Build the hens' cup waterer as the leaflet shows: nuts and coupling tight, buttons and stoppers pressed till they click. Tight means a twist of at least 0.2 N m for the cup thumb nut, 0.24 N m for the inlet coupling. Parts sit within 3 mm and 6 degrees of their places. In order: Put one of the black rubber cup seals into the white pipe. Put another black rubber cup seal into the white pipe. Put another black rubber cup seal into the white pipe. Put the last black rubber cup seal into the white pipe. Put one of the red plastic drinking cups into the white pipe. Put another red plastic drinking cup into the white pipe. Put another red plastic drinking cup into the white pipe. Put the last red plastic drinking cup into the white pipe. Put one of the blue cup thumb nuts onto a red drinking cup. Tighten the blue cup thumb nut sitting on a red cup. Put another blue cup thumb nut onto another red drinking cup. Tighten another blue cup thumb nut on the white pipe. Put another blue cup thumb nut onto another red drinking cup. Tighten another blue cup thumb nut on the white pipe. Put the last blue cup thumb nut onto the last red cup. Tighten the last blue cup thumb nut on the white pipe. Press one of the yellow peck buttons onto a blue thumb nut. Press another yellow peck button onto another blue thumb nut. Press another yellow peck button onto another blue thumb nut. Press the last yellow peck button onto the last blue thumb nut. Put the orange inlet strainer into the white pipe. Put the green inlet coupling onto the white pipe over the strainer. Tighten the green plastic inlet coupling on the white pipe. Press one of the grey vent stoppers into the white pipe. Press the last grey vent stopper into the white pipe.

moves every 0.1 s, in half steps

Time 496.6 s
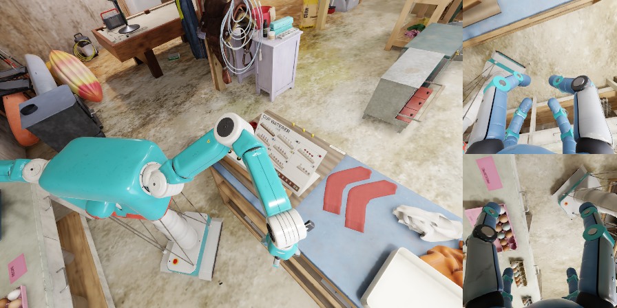C551 R251645302501600501598500481126t500427623i572500623m500572623r428500623e212614360 L516663286500600501593500463038t500525623i526500623m500474623r474500623e491597354

L503496514 B476497466
B467496455
B462496444
R498498500 B463495440
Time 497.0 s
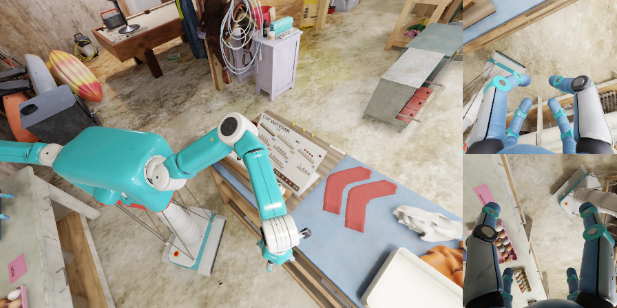C551 R250645328500600500596500470126t500427623i572500623m500572623r428500623e217614388 L512663284500600500588500453038t500525623i526500623m500474623r474500623e493597353

B470495444
L500498498 B482494454
R498500494
hold
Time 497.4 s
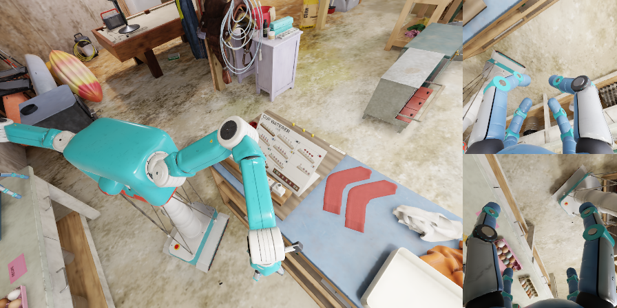C551 R247645348500600500592500461126t500427623i572500623m500572623r428500623e221614410 L504662278500600500583500444038t500525623i526500623m500474623r474500623e492597348

R502498492 L504500498
R506496502
L504496510
hold
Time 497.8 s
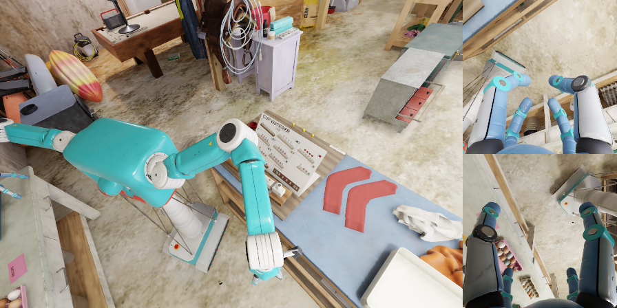C551 R248645348500600500592500460126t500427623i572500623m500572623r428500623e221614411 L504663277500600500583500444038t500525623i526500623m500474623r474500623e492597347

hold
hold
hold
hold
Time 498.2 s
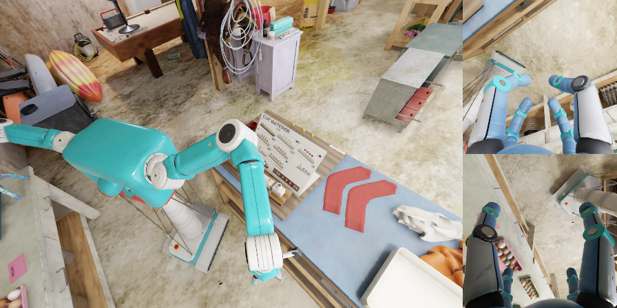C551 R247645347500600500592500460126t500427623i572500623m500572623r428500623e221614411 L504663276500600500583500444038t500525623i526500623m500474623r474500623e492597347

B500500500
R500504500 L500504500
R500512498e498516498 L500512498e494502496
R500516502e498528496 L500516502e490508494
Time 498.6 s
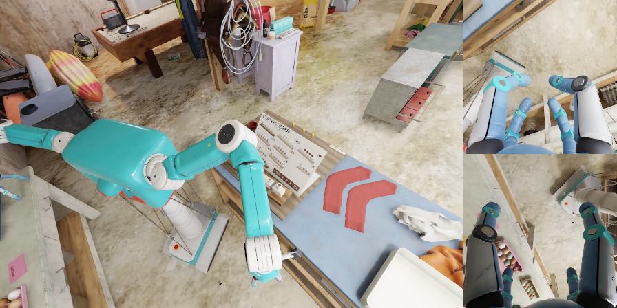C551 R247646347500600500592500460126t500427623i572500623m500572623r428500623e221616410 L503664276500600500583500444038t500525623i526500623m500474623r474500623e492597346

R500522504e498534496 L500520504e492516496
R500526500e498536496 L500528500e494522498
R500534498e498540498 L500534498e492526496
R500540500e498546498 L500540500e492530496
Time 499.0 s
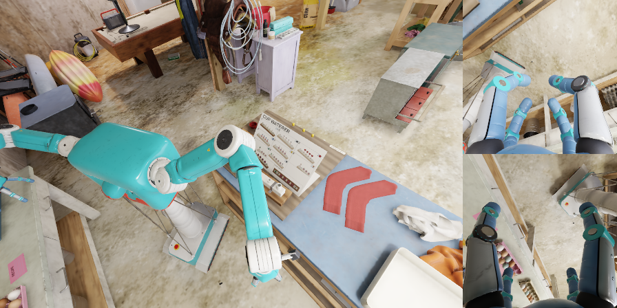C551 R247653347500600500592500460126t500427623i572500623m500572623r428500623e221624410 L503671276500600500583500444038t500525623i526500623m500474623r474500623e490602346

R500546502e498546500 L502544502e494532496
R500548502e498544502 L500548502e494532494
R500544500e500542502 L500546502e494532494
R500538500e500542498 L500538500e494534496
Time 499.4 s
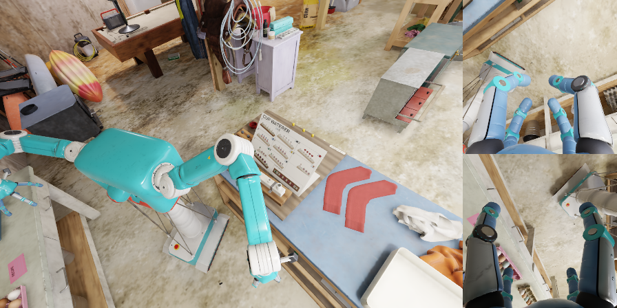C551 R247664347500600500592500460126t500427623i572500623m500572623r428500623e220634410 L504682276500600500583500444038t500525623i526500623m500474623r474500623e488609345

R500538500e498544498 L500538500e496536496
R500538502e498542498 L500536500e496536496
R500536502e500540500 L500536500e494534496
R500538500e500542498 L502538500e494536496
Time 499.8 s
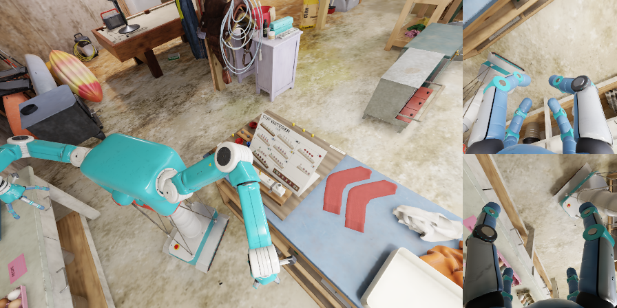C551 R247673347500600500592500460126t500427623i572500623m500572623r428500623e220643410 L503690276500600500583500444038t500525623i526500623m500474623r474500623e487617344

R500540500e498544498 L500540502e494536496
R500538500e498542498 L500538502e494536496
R500540502e500542498 L500540502e494536496
R500542502e498542500 L502542500e494536494
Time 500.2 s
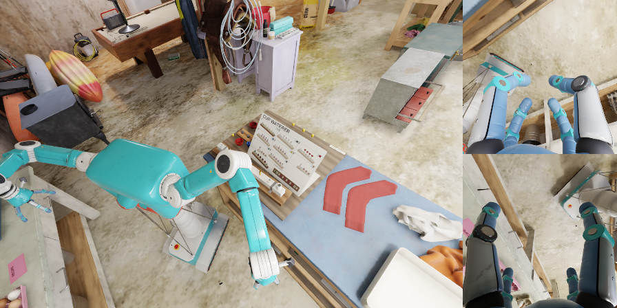C551 R247682347500600500592500460126t500427623i572500623m500572623r428500623e220652410 L504700276500600500583500444038t500525623i526500623m500474623r474500623e486625343

R500540500e498540500 L500540500e494536494
R502536500e500540498 L500536500e494536496
R502536500e498542496 L500536500e494536496
R500538500e498540498 L500538500e494536494
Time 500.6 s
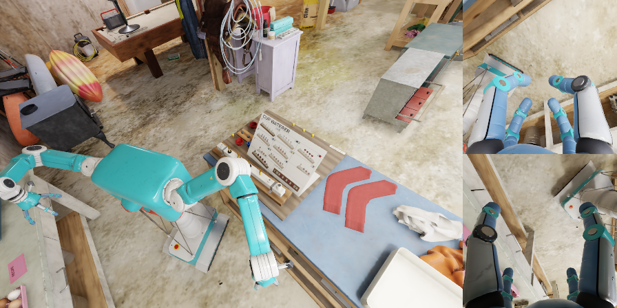C551 R247691347500600500592500460126t500427623i572500623m500572623r428500623e220662409 L504709276500600500583500444038t500525623i526500623m500474623r474500623e485633342

R500542500e500540500 L500540502e494536494
R500540502e500540500 L500540502e492536494
R500540502e500540500 L500542502e492536494
R500540500e500540500 L500540500e494536494
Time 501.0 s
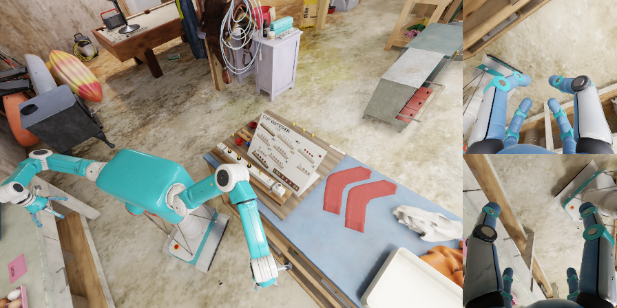C551 R247701347500600500592500460126t500427623i572500623m500572623r428500623e220671409 L504718276500600500583500444038t500525623i526500623m500474623r474500623e483640341

R500538500e500538498 L500536500e494536494
R500536502e500538500 L500536500e492534494
R500538502e500538500 L500540500e492534492
R500538500502500500500e500536500 L500538502502500500500e492534492
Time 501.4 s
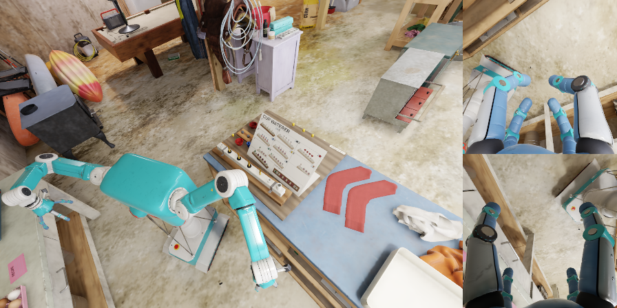C551 R247709347500600500592500460126t500427623i572500623m500572623r428500623e219679410 L503727276500600500583500444038t500525623i526500623m500474623r474500623e481648340

R500536500e500534500 L500536502e492534494
R500536500e500534502 L500538500e492534494
R500536502e500534504 L500536500e492534494
R500536500e502534504 L500536500e494536496
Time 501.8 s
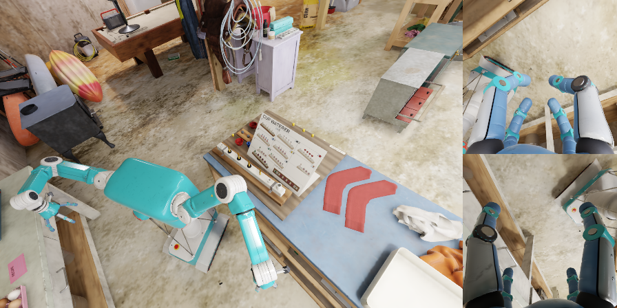C551 R247718347501600501592500460126t500427623i572500623m500572623r428500623e220687410 L503736276500600501583501444038t500525623i526500623m500474623r474500623e479656339

R500538500e502534504 L502536500e496540500
R500538500e502534504 L502536500e498542502
R500538502e504530506 L500538502e504548506
R500538502e506526508 L500540502e513558514
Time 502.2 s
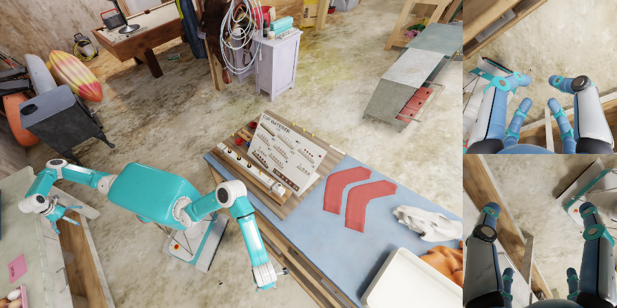C551 R247727347501600501592500460126t500427623i572500623m500572623r428500623e220694411 L503744276500600501583501444038t500525623i526500623m500474623r474500623e479665339

R502538500e506524508 L500538502e519568517
R502536500e508524510 L500538502e523576521
R500538502e510520512 L500538500e529588521
R500538502e515516513 L500540498e520576511
